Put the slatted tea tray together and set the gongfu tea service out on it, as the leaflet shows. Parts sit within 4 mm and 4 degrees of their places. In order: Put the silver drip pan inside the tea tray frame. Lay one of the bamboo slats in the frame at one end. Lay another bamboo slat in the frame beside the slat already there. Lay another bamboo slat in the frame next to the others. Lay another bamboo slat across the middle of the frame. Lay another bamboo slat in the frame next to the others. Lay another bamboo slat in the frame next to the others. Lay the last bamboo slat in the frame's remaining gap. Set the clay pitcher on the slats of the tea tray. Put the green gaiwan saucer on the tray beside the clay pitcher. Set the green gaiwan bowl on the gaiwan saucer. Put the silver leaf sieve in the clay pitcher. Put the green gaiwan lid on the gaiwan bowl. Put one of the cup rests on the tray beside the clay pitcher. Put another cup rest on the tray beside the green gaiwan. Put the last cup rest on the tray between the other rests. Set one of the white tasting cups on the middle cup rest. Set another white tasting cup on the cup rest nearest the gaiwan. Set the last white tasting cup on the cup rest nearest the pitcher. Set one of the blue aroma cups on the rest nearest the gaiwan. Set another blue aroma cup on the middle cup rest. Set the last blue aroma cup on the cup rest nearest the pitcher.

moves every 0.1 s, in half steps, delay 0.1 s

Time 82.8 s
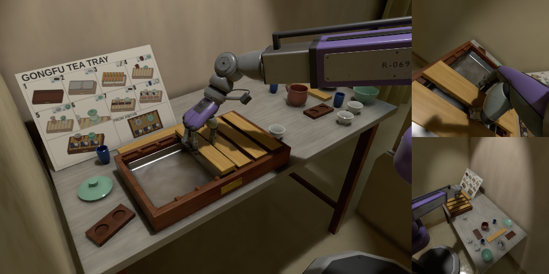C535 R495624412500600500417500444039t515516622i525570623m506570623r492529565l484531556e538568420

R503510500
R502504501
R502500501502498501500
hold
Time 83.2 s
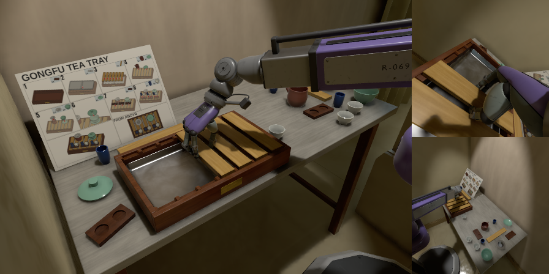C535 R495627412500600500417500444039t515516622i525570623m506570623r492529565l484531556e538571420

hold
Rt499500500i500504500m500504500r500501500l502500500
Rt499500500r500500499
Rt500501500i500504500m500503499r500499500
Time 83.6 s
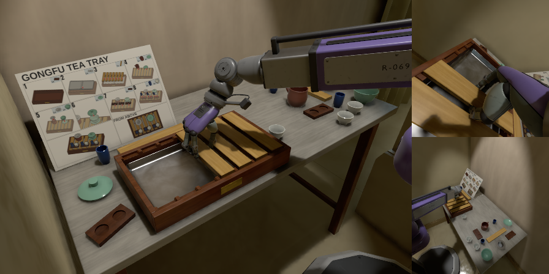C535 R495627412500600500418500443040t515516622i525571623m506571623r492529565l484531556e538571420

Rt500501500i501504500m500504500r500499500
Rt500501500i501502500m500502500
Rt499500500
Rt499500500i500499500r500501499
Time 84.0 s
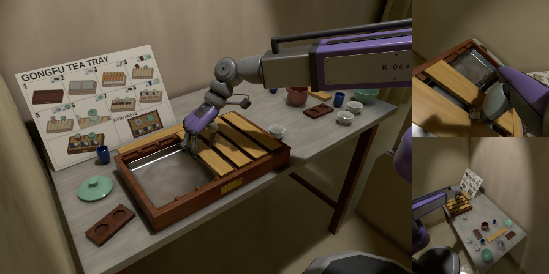C535 R495627412500600500418500443045t515516622i526576623m506576623r493528566l485531556e538571420

Rt499500500
Rt500500499m500499500
Rt500501500
Rt500501500
Rt500500501
hold
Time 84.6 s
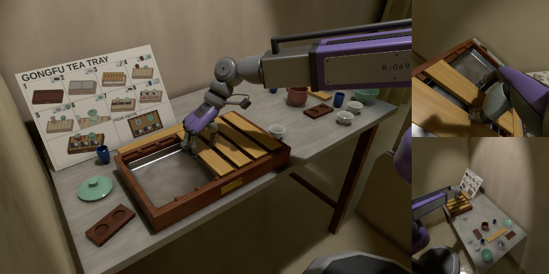C535 R495627412500600500418500443044t515516622i525575623m506575622r493529566l485531556e538571420

hold
R503494500
R503488500t500500499
R503478500
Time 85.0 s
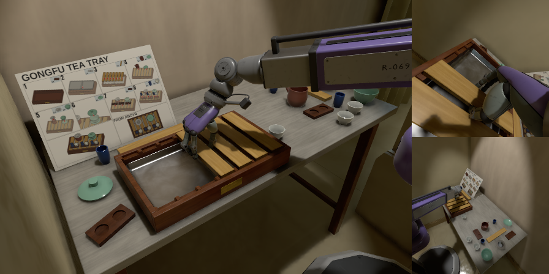C535 R495627412500600500418500443044t515516623i525575623m506575622r493529566l485531556e538571420

R503470503
R511456509i499501500m500501500
R520444523i498501500m499501500
R543456548
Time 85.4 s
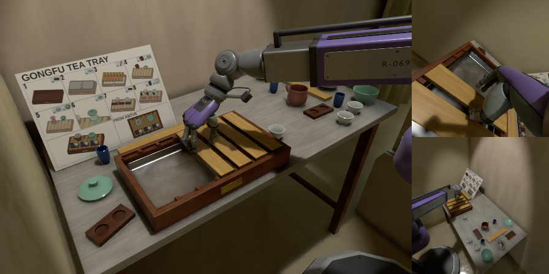C535 R496621413500600500418500443044t515516622i525575623m506575622r493529566l485531556e539566421

R564476570i498501499
R577492582i498502499m499500500
R578498585
R579500586i499501500
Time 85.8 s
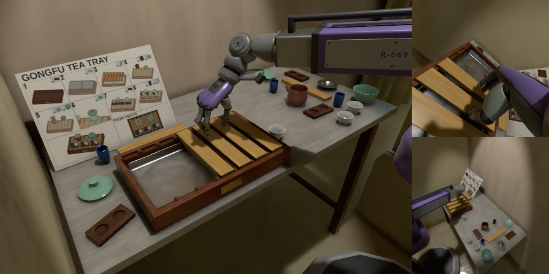C535 R507615425499600500418500443045t515516621i522577623m505576623r493529566l485531556e549561431

R579498586i499499500
R579498586
R579498586
R579500586
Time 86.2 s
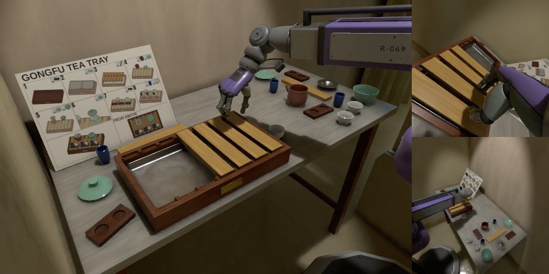C535 R523614443499600500418499443046t515516621i521577623m504576623r493529566l485531556e562560445

R579498586
R578498588
R578498588
R579500586501502498500
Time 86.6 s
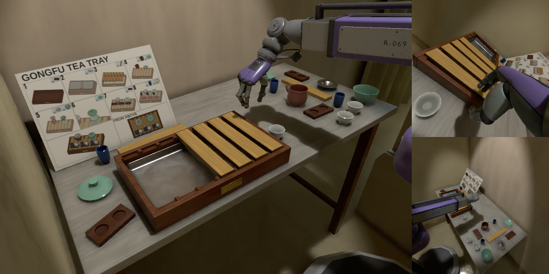C535 R539614461499600500418499443045t515516621i521577623m504576623r493529566l485531556e575560460

R579500586
R578498585
R578498588
R578498588
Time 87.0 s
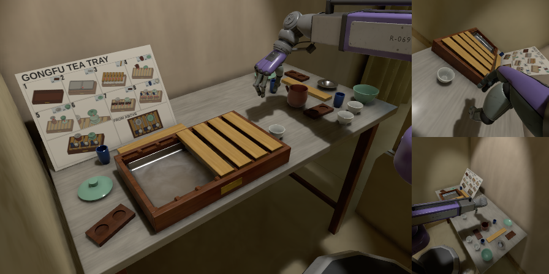C535 R554614478499600500417499444045t515516621i521577623m504576623r493529566l485531556e587560475

R578498588
R579498586
R579498586
R578500585
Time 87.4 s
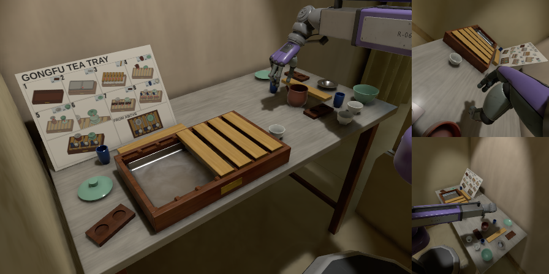C535 R570614496499600500417499444045t515516621i521577623m504576623r493529566l485531556e600560491

R578500588
R579498586
R578498585
R576500583
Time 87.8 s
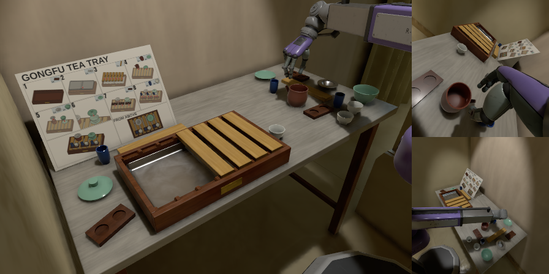C535 R587614514499600500417499444045t515516621i521577623m504576623r493529566l485531556e613560508

R575506582
R567526573
R554550560
R534566537
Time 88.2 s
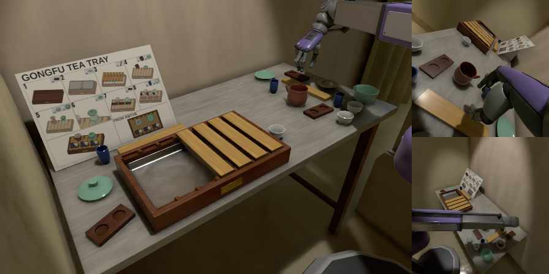C535 R602616531499600500417499444045t515516621i521577623m504576623r493529566l485531556e625563525

R517568517
R506552505
R503534500
R500516497
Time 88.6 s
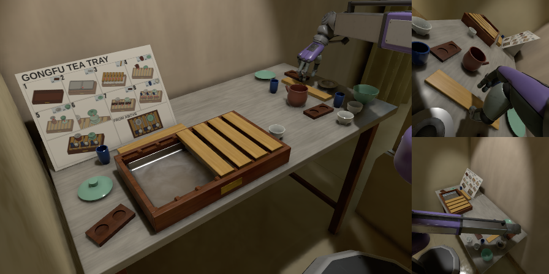C535 R606629536500600500417500444045t515516621i521577623m504576623r493529566l485531556e629574530

hold
hold
hold
hold
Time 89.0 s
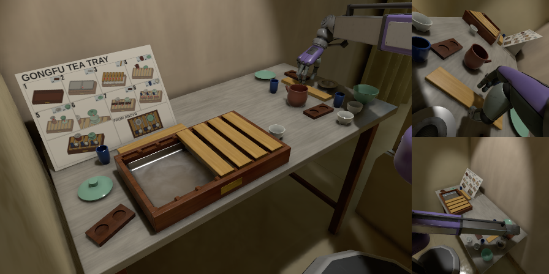C535 R606631536500600500417500444045t515516621i521577623m504576623r493529566l485531556e629576530

hold
hold
R500498497
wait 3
R498510499t500496500i503506500m502507500r499501506l498502513
R497520497498500499500t500495500i503507500m502508500l498501513
R498526499
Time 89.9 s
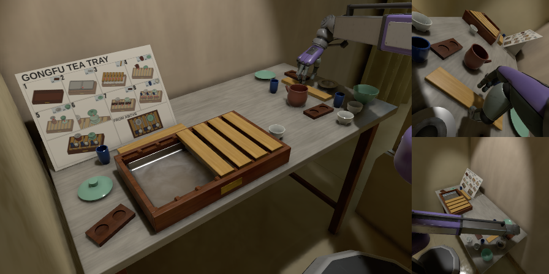C535 R606632536500600500417500444047t515515621i522578623m504577623r493529567l484531558e629577530

R500528497r499501503l499501504
R501528498r499501503l500501502
R501522498r499501503l500501502
R501512498r500501503l501501502
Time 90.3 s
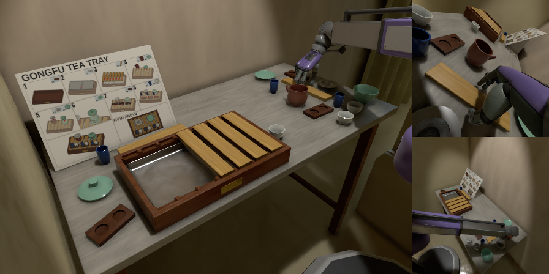C535 R606638536500600499417500444057t515511621i524584623m506584623r492531575l482532568e628582530

hold
hold
Rl500500501
Ri500496500m500499500l500500501
Rt500503500i500492500m500495500
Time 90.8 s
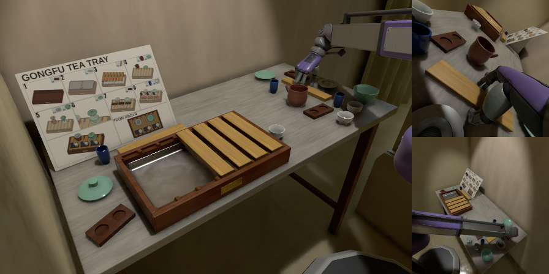C535 R606640536500600500417500444057t515511621i524584623m506584623r492532578l482532570e629584530

Rt500507500i500489500m500492500
Rt500510500i500494500m500490500
Rt500509500i500496500m500490500
Rt500499500i500502500m500496500
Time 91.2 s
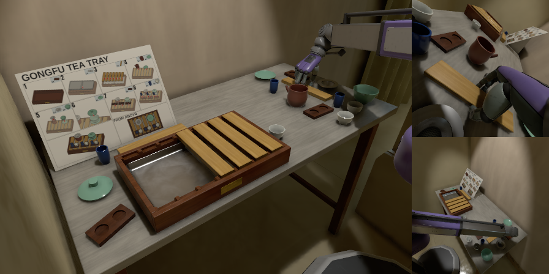C535 R606640536500600500417500444042t515518622i524574623m506575623r492532578l482532570e629583530

Ri500499500m501500500
Rt500505499i499496500m500497499r500499497l501500498
Rt501512498i499493500m500494498r500499496l502499496
Rt501513498m500493498r500499496
Rt501515497i499491499m500490498r500499496l502499496
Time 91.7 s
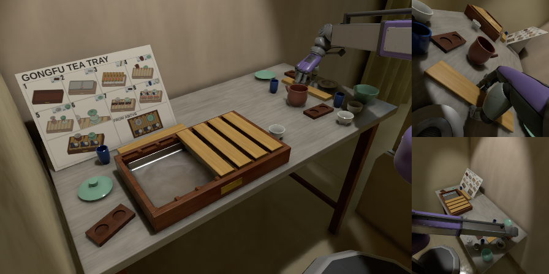C535 R606640536500600500417500444040t515518622i524573623m506573623r492531575l482532568e629583530

Ri499490499r500499496l501499496
R500496500t501515497r500499496l501499496
R500482500r500499496l501499496
R501462498r500499496l501500496
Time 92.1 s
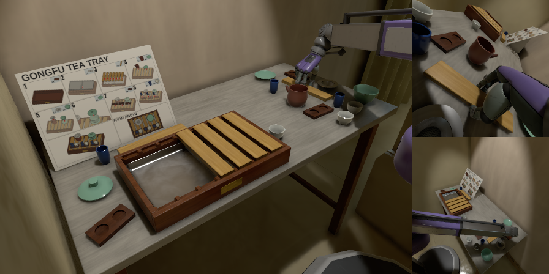C535 R606640536500600500417500444039t515518622i523572623m507572623r492530572l483530563e629583530

R498436496r500499496
R495416490r500499496
R481412476r500499496l500501498
R466418460
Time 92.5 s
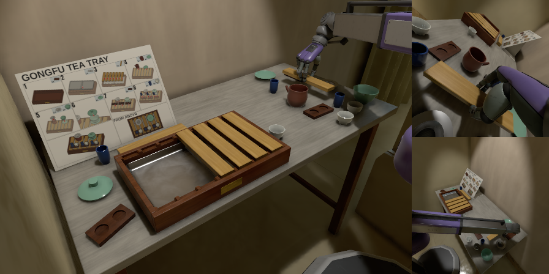C535 R605626535500600500417500444039t515518622i523572623m507572623r492529567l483530559e628573529

R446440440
R432464426r499501498
R424484417
R422492415
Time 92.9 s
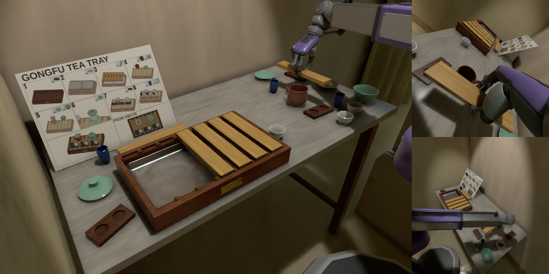C535 R593616522501600500417501444039t515518622i523572623m507572623r492529565l483531557e619562518

R421496414
R422498415
R424498414
R425496415
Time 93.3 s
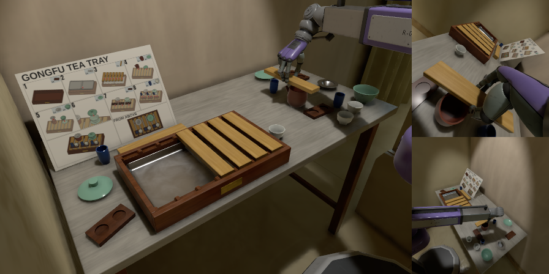C535 R577615504501600500417501444039t515518622i523572623m507572623r492529565l483531557e606561501

R422496415
R422498415
R422498415
R424496417
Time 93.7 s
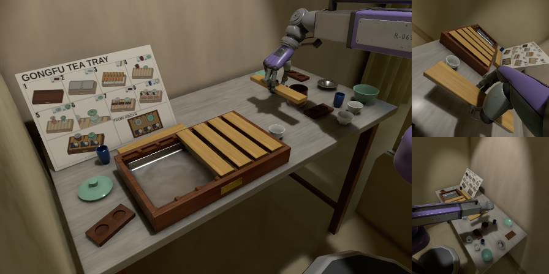C535 R561615487501600500417501444039t515518622i523572623m507572623r492529565l483531557e593561485

R424496417
R422496415
R422496415
R422496415
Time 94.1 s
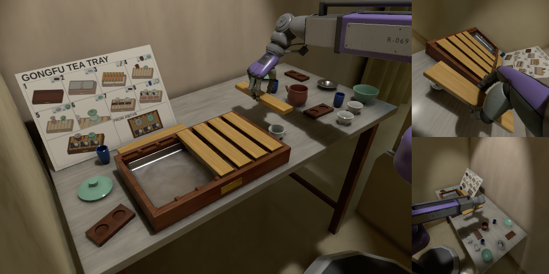C535 R544615469501600500417501444039t515518622i523572623m507572623r492529565l483531557e580561469

R424496414
R424496414
R424496417
R421496417
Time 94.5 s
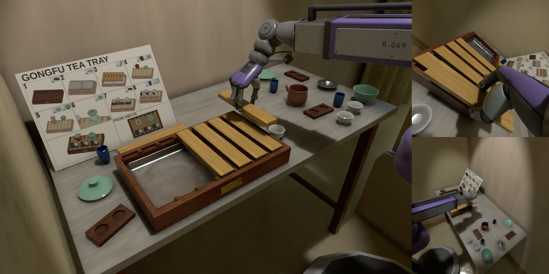C535 R528614452501600500417501444039t515518622i523572623m507572623r492529565l483531557e567560454

R424496417
R424496417
R424496417
R421496417
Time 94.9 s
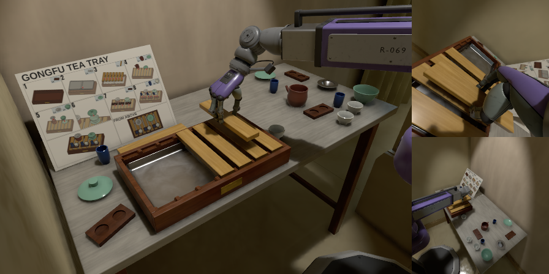C535 R512614434501600500417501444039t515518622i523572623m507572623r492529565l483531557e554560440

R421496417
R422496415
R424496417
R427498422
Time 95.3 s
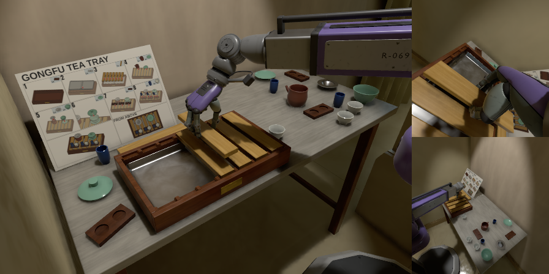C535 R495614416501600500417501444039t515518622i523572623m507572623r492529565l483531557e540560426

R440510435
R455524451
R477530475
R491526492
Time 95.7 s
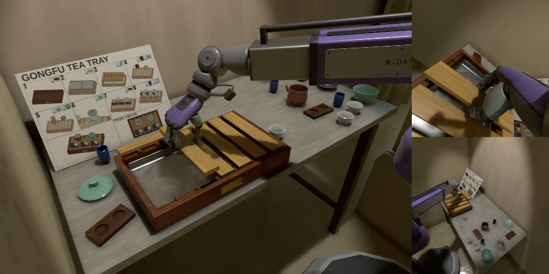C535 R484618404501600500417501444039t515518622i523572623m507572623r492529565l483531557e528562414

R500514500
hold
R503498503
hold
